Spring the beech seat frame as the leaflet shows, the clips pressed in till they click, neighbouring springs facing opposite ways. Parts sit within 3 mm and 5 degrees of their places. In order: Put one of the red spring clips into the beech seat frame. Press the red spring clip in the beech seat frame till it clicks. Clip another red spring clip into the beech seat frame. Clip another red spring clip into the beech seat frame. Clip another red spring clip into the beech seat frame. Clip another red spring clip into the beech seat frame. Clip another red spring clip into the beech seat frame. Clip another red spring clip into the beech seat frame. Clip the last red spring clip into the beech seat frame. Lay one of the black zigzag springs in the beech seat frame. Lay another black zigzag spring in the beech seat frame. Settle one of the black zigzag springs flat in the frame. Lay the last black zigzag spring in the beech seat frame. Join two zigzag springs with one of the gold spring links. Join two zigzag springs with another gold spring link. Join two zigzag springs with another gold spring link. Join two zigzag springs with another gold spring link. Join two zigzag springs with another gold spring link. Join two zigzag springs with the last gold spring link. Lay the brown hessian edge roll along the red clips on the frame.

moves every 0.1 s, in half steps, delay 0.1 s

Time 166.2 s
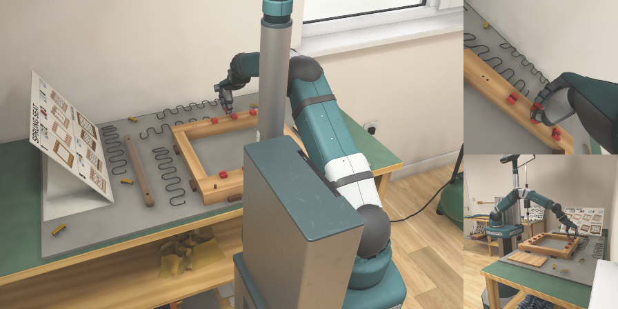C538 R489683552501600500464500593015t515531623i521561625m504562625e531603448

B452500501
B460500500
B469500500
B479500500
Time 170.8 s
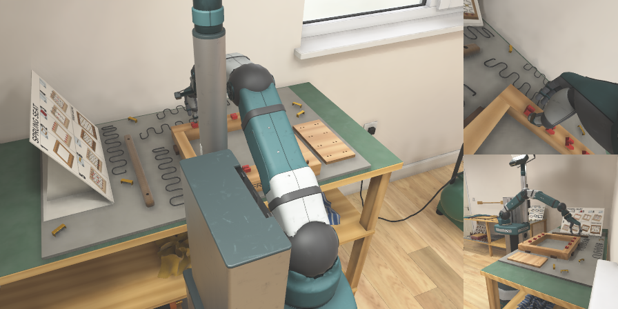C538 R464683540500600499465501594032t515523624i521571626m504571625e507601437

R576488418488506495500
R586488410486508495500
R589488405484510495500
R593488405484512495500
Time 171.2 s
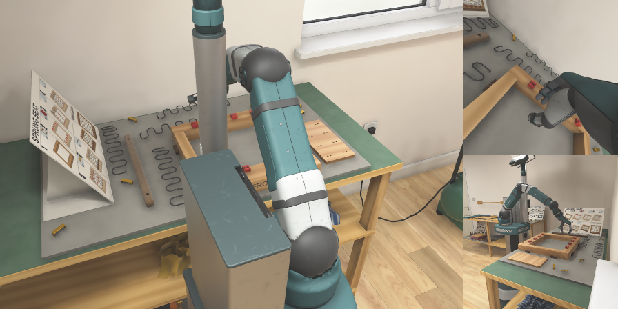C538 R479681524502600492469508595032t515523624i521571626m504571625e514588427

R593488405484512495500
R593488403482514495500
R593488403482514495500
R593488405482516497500
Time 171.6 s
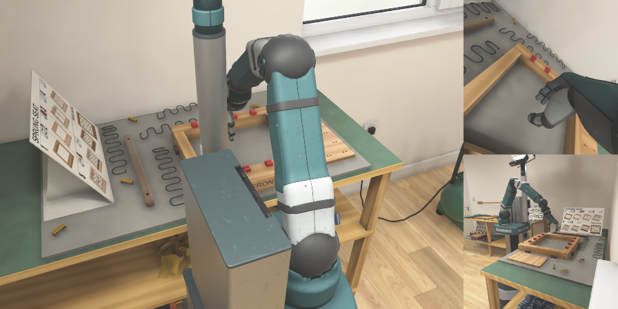C538 R497679504504598482478519596032t515523624i521571626m504571625e522577413

R595488405484516497500
R595488403482518497500
R595488403482520497500
R597488405482524499500
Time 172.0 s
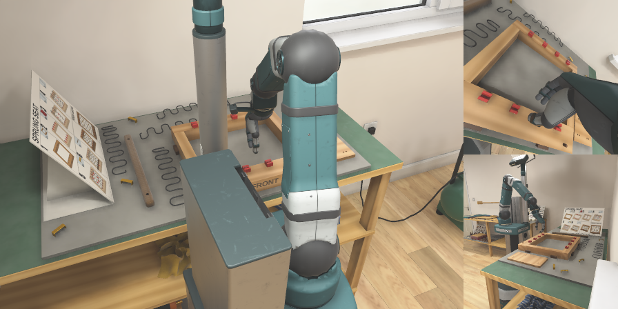C538 R515676484503596471490529595032t515523624i521571626m504571625e529570399

R598488407484526499500
R594488409484526501500
R586490418484524501500
R569492435486520501500
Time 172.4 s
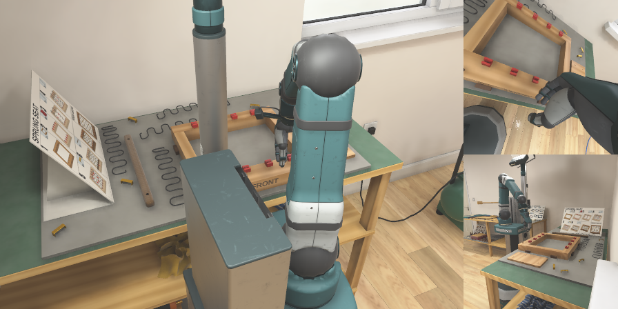C538 R533674465497592461506539592032t515523624i521571626m504571625e532567384

R552494455490516500500
R531498474
R516498491498504500500
hold
